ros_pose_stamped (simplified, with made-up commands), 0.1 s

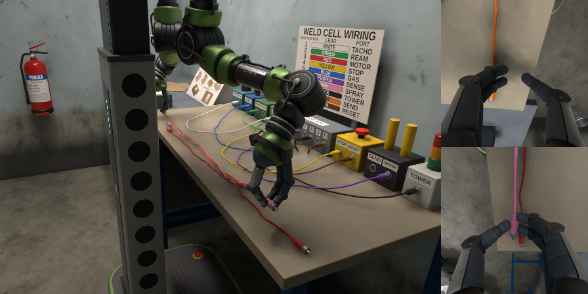R 87 -472 72, 0 -1 -100, 99 12 0, 7, tips 0 -14 144, 12 11 145, -12 10 146. L 81 449 39, 0 0 -100, -100 -3 0, 22, tips 0 20 145, 12 -19 147, -12 -19 147. Base. Camera -276 -992 436, 39 84 -37, 91 -42 2
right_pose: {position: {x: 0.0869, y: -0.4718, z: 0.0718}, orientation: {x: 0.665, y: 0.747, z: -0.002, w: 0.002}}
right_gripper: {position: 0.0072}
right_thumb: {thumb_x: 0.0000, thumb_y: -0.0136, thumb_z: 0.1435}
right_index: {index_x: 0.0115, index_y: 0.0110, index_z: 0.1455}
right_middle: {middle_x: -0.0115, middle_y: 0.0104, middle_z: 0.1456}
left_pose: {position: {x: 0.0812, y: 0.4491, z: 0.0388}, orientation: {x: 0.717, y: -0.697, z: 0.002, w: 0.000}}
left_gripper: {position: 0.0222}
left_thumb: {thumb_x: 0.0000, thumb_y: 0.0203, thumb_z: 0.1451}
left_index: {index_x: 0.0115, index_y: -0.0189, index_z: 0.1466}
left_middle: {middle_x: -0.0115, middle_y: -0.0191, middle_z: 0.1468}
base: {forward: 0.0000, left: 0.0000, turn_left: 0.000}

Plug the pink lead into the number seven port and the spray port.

right_pose: {position: {x: 0.0874, y: -0.4743, z: 0.0705}, orientation: {x: 0.665, y: 0.747, z: -0.001, w: 0.001}}
right_gripper: {position: 0.0002}
right_thumb: {thumb_x: 0.0000, thumb_y: 0.0038, thumb_z: 0.1352}
right_index: {index_x: 0.0115, index_y: -0.0032, index_z: 0.1393}
right_middle: {middle_x: -0.0115, middle_y: -0.0037, middle_z: 0.1394}
left_pose: {position: {x: 0.0816, y: 0.4466, z: 0.0399}, orientation: {x: 0.717, y: -0.697, z: 0.001, w: 0.000}}
left_gripper: {position: 0.0225}
left_thumb: {thumb_x: 0.0000, thumb_y: 0.0198, thumb_z: 0.1456}
left_index: {index_x: 0.0115, index_y: -0.0187, index_z: 0.1465}
left_middle: {middle_x: -0.0115, middle_y: -0.0194, middle_z: 0.1470}
base: {forward: -0.0001, left: 0.0004, turn_left: 0.000}
